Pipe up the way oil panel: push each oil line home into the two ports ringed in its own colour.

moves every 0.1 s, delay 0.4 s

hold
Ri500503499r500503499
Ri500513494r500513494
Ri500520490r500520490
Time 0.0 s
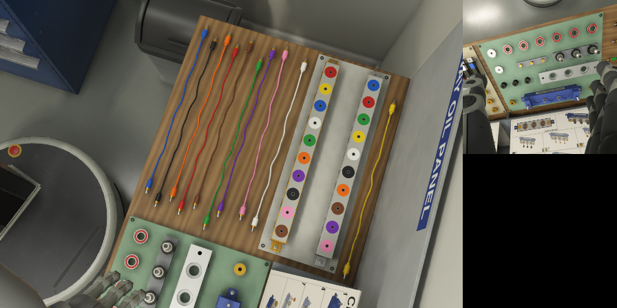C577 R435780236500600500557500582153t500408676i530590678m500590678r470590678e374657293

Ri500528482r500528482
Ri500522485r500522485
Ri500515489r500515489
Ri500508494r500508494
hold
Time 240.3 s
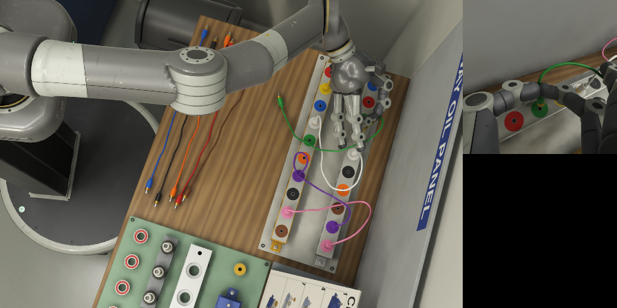C577 R583830351551556435428486432000t500489659i530595677m500507661r470597675e483742341

hold
hold
hold
hold
hold
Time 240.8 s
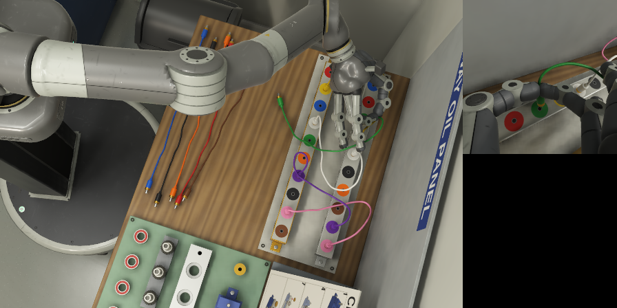C577 R583830351551556435428486432000t500489659i530595677m500507661r470594677e483742341

hold
hold
hold
hold
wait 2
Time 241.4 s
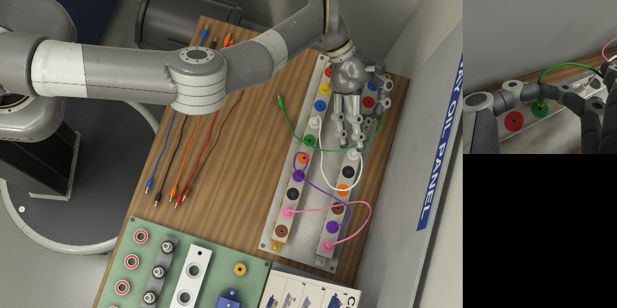C577 R583830351551556435428486432000t500488659i530595677m500507661r470594676e483742341

hold
hold
R500504500
R500508501
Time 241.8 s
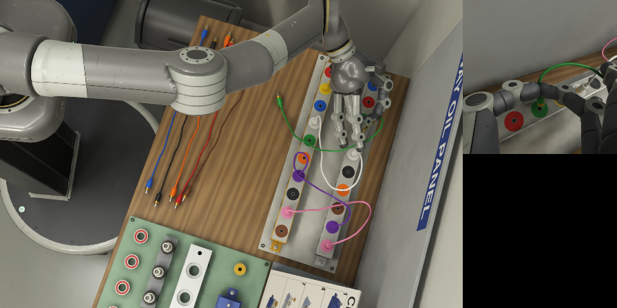C577 R583830351551556435428486432000t500488659i530595677m500507661r470594676e483742341

R500509501
R500506500
R497505501500500500500t500507496m500490494
R494504503t500507495m500489493
R493504504t500508495m500487492
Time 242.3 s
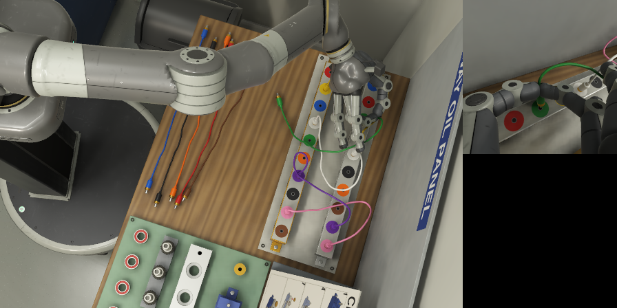C577 R584832351551555434428486432000t500488659i530595677m500507661r470594676e483743342

R492505503t500509494m500486491
R492506502t500510494m500485490
R491506503m500484489
R491507503
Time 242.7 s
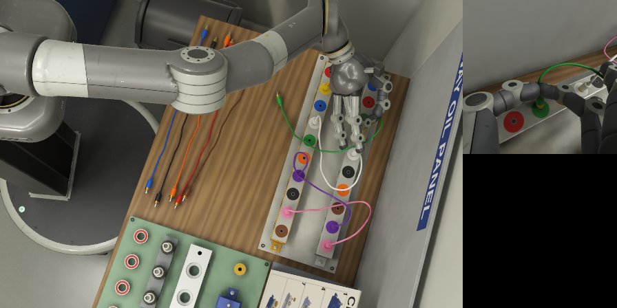C577 R583832351552555434428486432000t500488659i530595677m500507661r470594676e483743342

R492508502
R494509502t500509495i500500499m500486492r500501500e500504498
Rt500506496i500504498m500490494r500504498e500505498
Rt500504497i500509495m500493496r500509496
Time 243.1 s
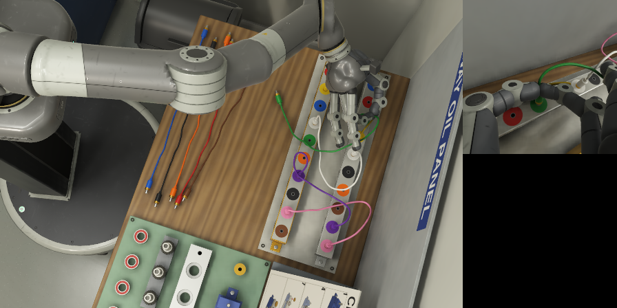C577 R580831352552555434428487432000t500489659i530595677m500507661r470594676e483741342

Ri500513493r500512493
Ri500512493r500512493
Rt500505498i500510494r500510494
hold
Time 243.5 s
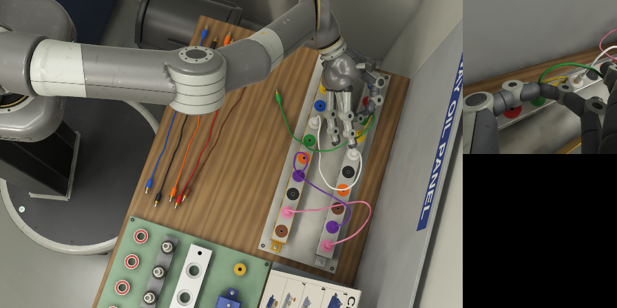C577 R579832353552555434428487432000t500488659i530596676m500507661r470596676e482741341

hold
R499501498i500502498r500502498
R500496498
R505494497i500502499r500502499
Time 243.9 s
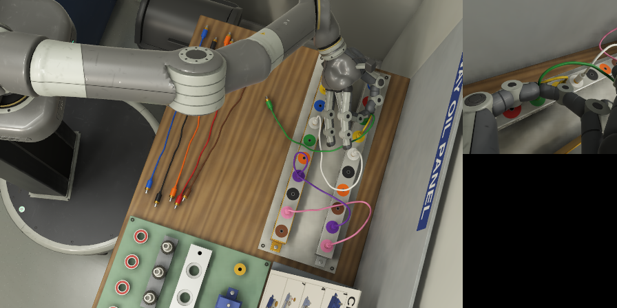C577 R579832353552555434428487432000t500488658i530611667m500507661r470611668e482741341

R509493496
R511494496t500505497i500500501m500492496r500500501
R511494496i500497502m500491495r500497502
R506500498t500506496i500495503
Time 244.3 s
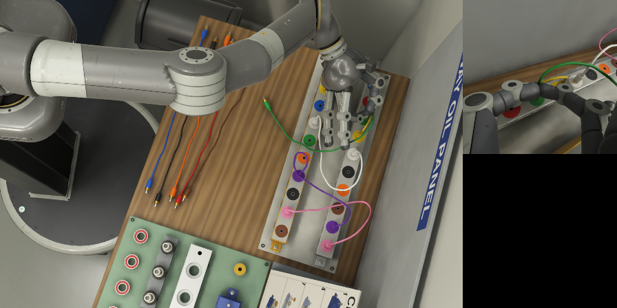C577 R579831353551556434428486432000t500488659i530612666m500507661r470612666e482740341

Ri500494504r500495503
Ri500492505r500492505
Ri500492505r500492505
Ri500492504r500492505
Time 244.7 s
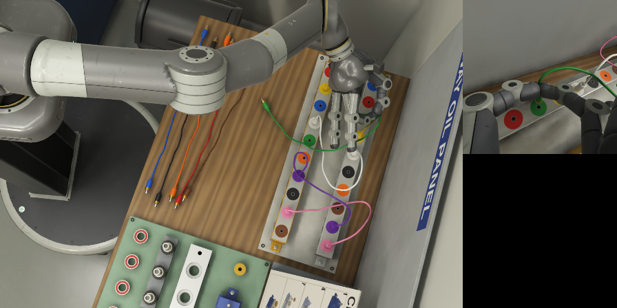C577 R584829351551556434428486432000t500488659i530611667m500507661r470611667e483741342

Ri500494503r500493504
Ri500494503
Ri500495502
Rr500498501
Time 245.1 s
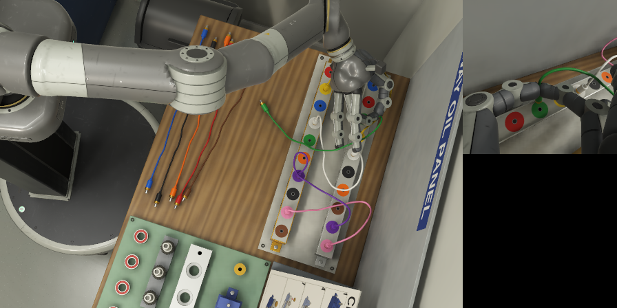C577 R584830351551555434428486432000t500488659i530602673m500507661r470604672e483741342

Ri500497501r500498501
hold
hold
R499498501r500499500
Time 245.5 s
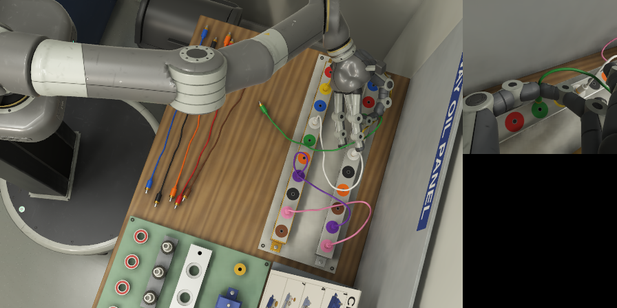C577 R584830351551555434428486432000t500488659i530596676m500507661r470599675e483741342

R500496501
R503498500r500499500
R504501499r500498501
R503505499
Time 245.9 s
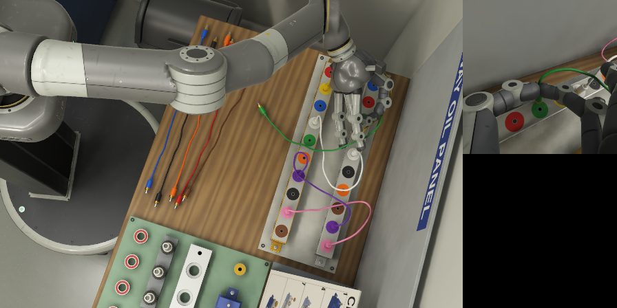C577 R584830351551555434428486432000t500488659i530595676m500507661r470598676e483741342

R501507499
R500506500
R499504501
R495504501m500490494
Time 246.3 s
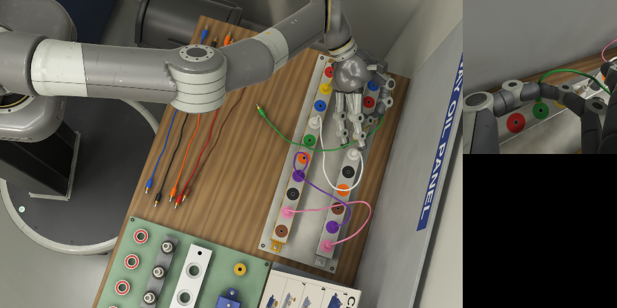C577 R585830351551555434428486432000t500488659i530595676m500507661r470595676e483742343

R492504502t500507495m500489493e499500495
R490505502t500508495m500487492e500502495
R491506502t500509494m500486491
R494507501t500510494m500485490
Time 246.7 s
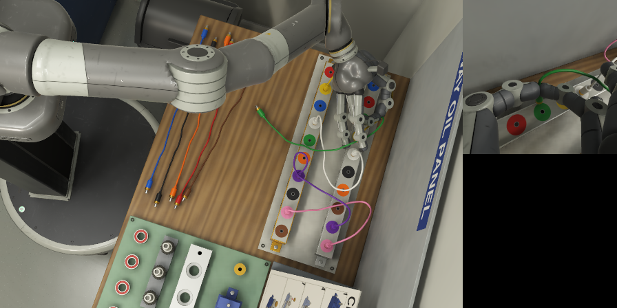C577 R585830351551555434428486432000t500488659i530595676m500507661r470595677e483742343

R497509500m500484490
R499510499
R499511498
R497511498
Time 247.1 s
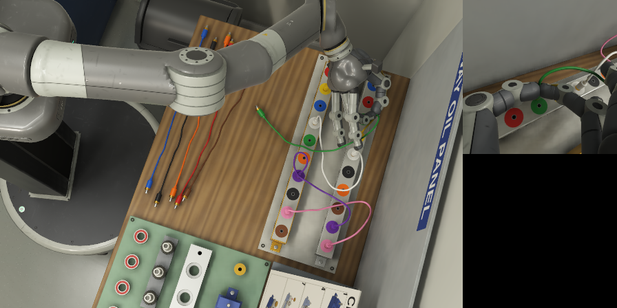C577 R582830352552555434428487432000t500489658i530595676m500507661r470595677e482742341

R494512499
R493513499
R494513498
hold
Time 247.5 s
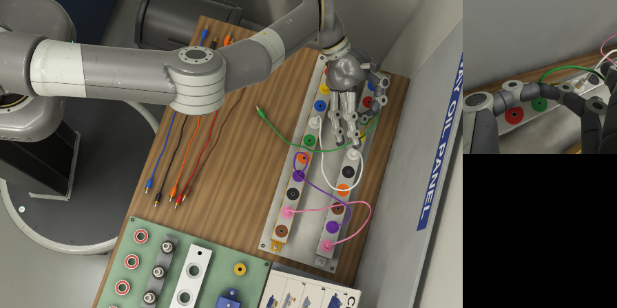C577 R581830353552555434428487432000t500489658i530595676m500507661r470595677e482742341

hold
R499501499t500509495m500486492
Rt500510494m500484490
hold
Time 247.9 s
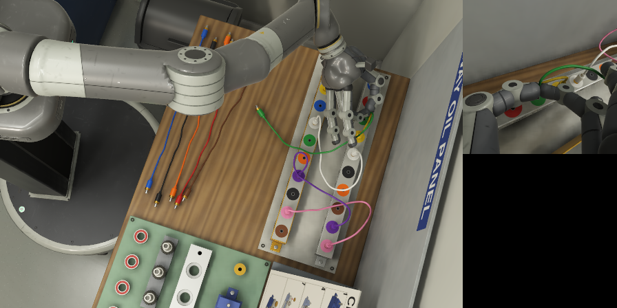C577 R579833352551555434428486432000t500489658i530595676m500507661r470595677e482742341

hold
hold
hold
hold
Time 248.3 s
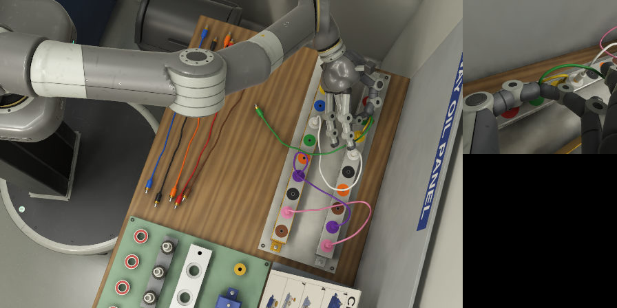C577 R579833352551555434428486432000t500489659i530595676m500507661r470595677e482742341

hold
hold
hold
hold
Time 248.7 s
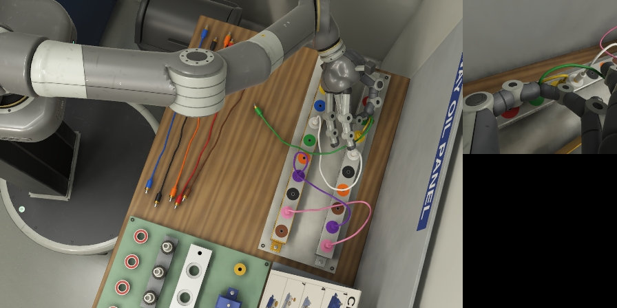C577 R579833352551555434428486432000t500489659i530595676m500507661r470595677e482742341

hold
hold
hold
hold
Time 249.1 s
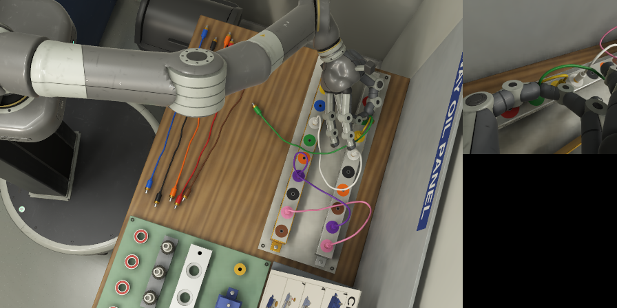C577 R579833352551555434428486432000t500489659i530595676m500507661r470595677e482742341

hold
hold
hold
hold
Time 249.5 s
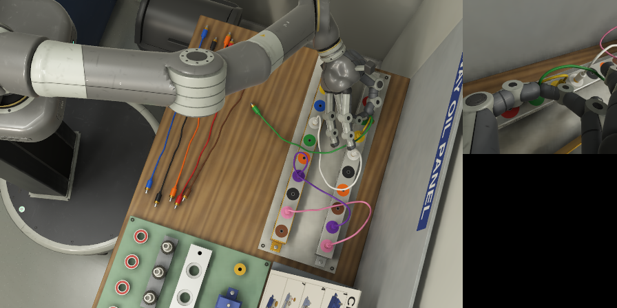C577 R579833352551555434428486432000t500489659i530595676m500507661r470595677e482742341

hold
hold
hold
hold
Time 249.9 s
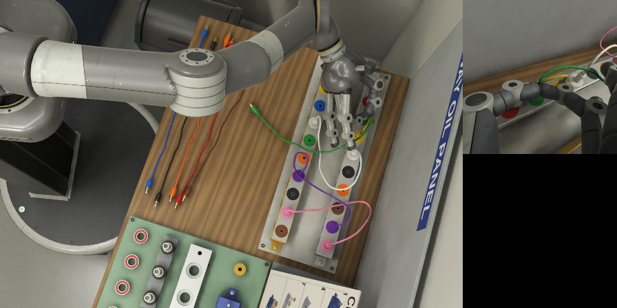C577 R579833352551555434428486432000t500489659i530595676m500507661r470595677e482742341

hold
hold
hold
hold
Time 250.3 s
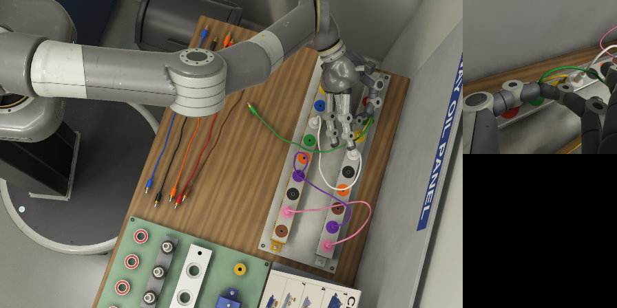C577 R579833352551555434428486432000t500489659i530595676m500507661r470595677e482742341

hold
hold
hold
hold
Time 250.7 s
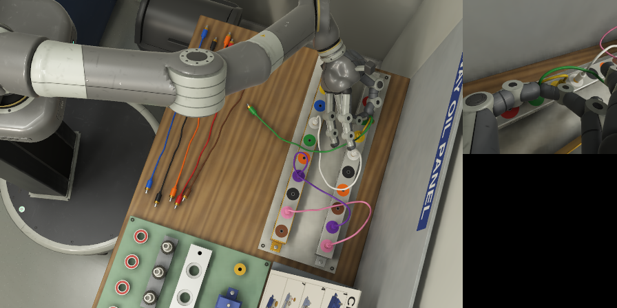C577 R579833352551555434428486432000t500489659i530595676m500507661r470595677e482742341

hold
hold
hold
hold
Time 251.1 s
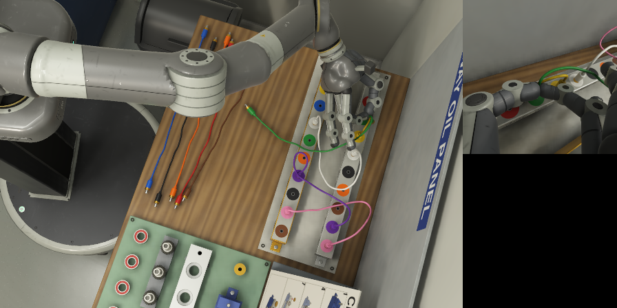C577 R579833352551555434428486432000t500489659i530595676m500507661r470595677e482742341

hold
hold
hold
hold
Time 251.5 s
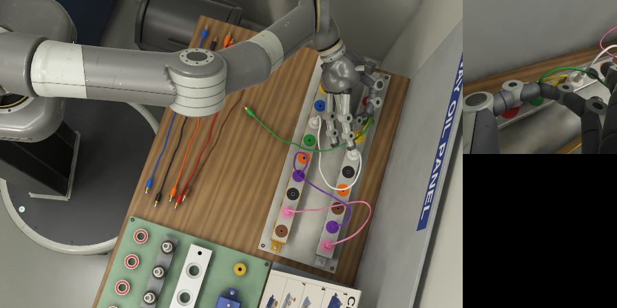C577 R579833352551555434428486432000t500489659i530595676m500507661r470595677e482742341

hold
hold
hold
hold
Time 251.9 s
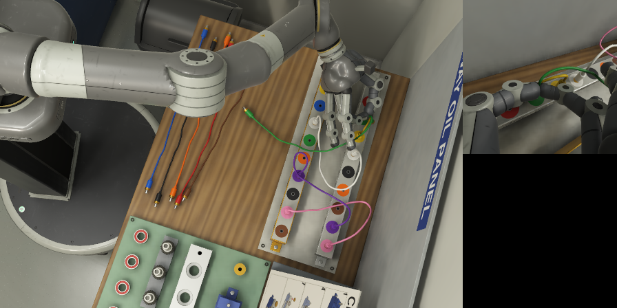C577 R579833352551555434428486432000t500489659i530595676m500507661r470595677e482742341

hold
hold
hold
hold
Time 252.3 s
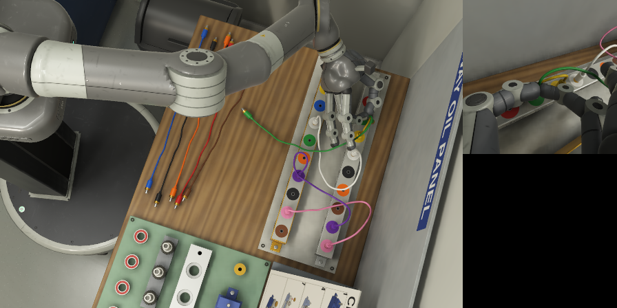C577 R579833352551555434428486432000t500489659i530595676m500507661r470595677e482742341

hold
hold
hold
hold
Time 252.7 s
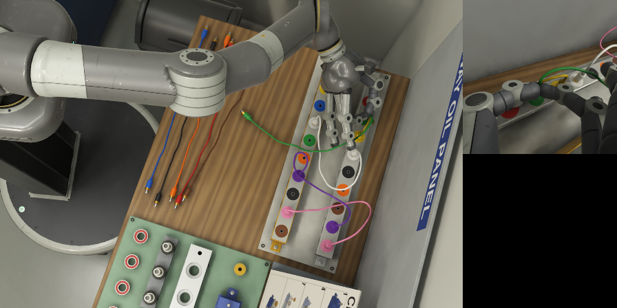C577 R579833352551555434428486432000t500489659i530595676m500507661r470595677e482742341

hold
hold
hold
hold
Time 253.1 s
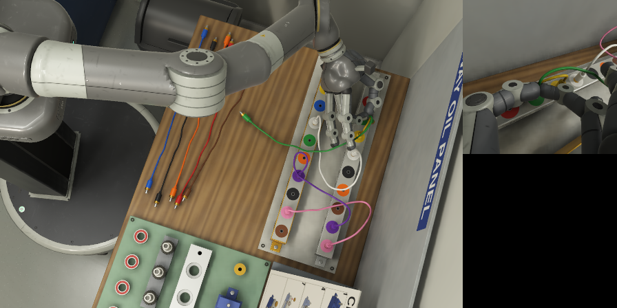C577 R579833352551555434428486432000t500489659i530595676m500507661r470595677e482742341

hold
hold
hold
hold
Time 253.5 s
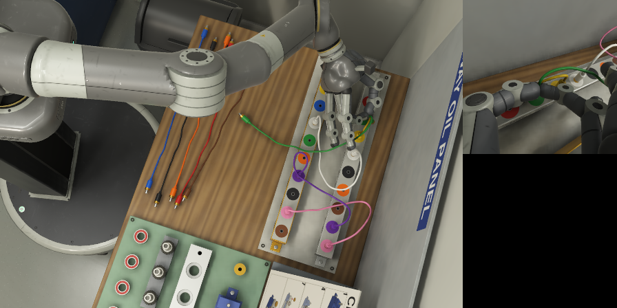C577 R579833352551555434428486432000t500489659i530595676m500507661r470595677e482742341

hold
hold
hold
hold
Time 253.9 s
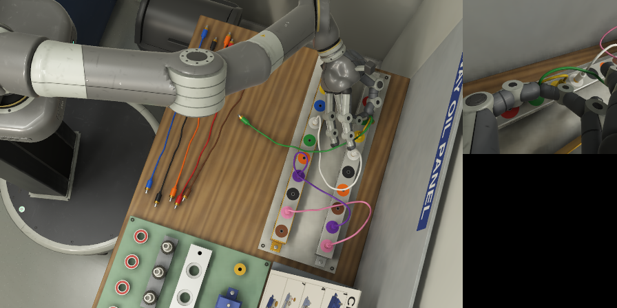C577 R579833352551555434428486432000t500489659i530595676m500507661r470595677e482742341

hold
hold
hold
hold
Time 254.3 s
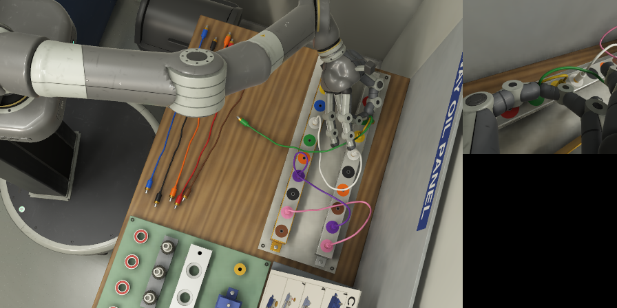C577 R579833352551555434428486432000t500489659i530595676m500507661r470595677e482742341

hold
hold
hold
hold
